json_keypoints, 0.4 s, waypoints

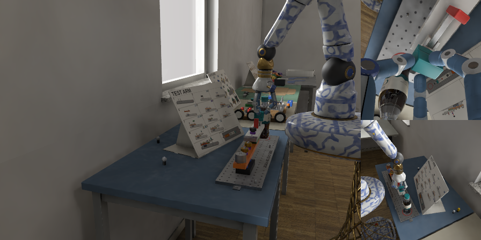R 336 -37 167, 3 -2 -100, 100 3 3, 25, tips 0 -18 144, 19 10 145, -21 11 145. Base. Camera 154 1279 445, 38 -89 -24, -92 -39 -2
{"arm": {"points": [332.1, -34.6, 287.1, 313.3, -37.3, 166.5, 358.7, -36.2, 167.9], "thumb": [0.0, -17.5, 144.2], "index": [18.7, 9.6, 145.4], "middle": [-21.0, 10.6, 145.1]}, "base": [0.0, 0.0, 0.000]}

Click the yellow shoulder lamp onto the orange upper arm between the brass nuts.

{"arm": {"points": [399.3, -61.0, 317.1, 376.9, -67.1, 196.8, 426.2, -59.4, 197.6], "thumb": [0.0, -23.0, 146.0], "index": [20.3, 11.4, 146.3], "middle": [-21.2, 10.6, 145.7]}, "base": [-0.2, -0.4, 0.000]}
